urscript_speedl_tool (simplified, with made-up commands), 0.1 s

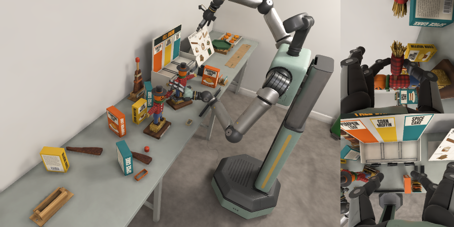R 262 611 1760, -38 91 18, 46 2 89, 62, tips 0 -41 145, 23 102 129, 0 39 147, -23 102 129. L 59 885 1288, -99 4 14, 4 100 -3, 23, tips 0 21 144, 23 -77 145, 0 -20 146, -23 -78 145. Base. Camera 1095, 4 63 77, 100 -6 0

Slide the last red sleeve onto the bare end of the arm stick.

right: speedl(in_tool([0.000, 0.000, 0.000, 0.00, 0.00, 0.00]), a=5)
right: rq_move(129)
right: set_thumb([0.000, 0.000, 0.000])
right: set_index([0.000, 0.000, 0.000])
right: set_middle([0.000, 0.000, 0.000])
right: set_ring([0.000, 0.000, 0.000])
left: speedl(in_tool([-0.034, -0.001, 0.018, 0.00, 0.00, 0.00]), a=5)
left: rq_move(237)
left: set_thumb([0.000, 0.000, 0.000])
left: set_index([0.000, 0.000, 0.000])
left: set_middle([0.000, 0.000, 0.000])
left: set_ring([0.000, 0.000, 0.000])
set_base([0.000, 0.000, 0.00])
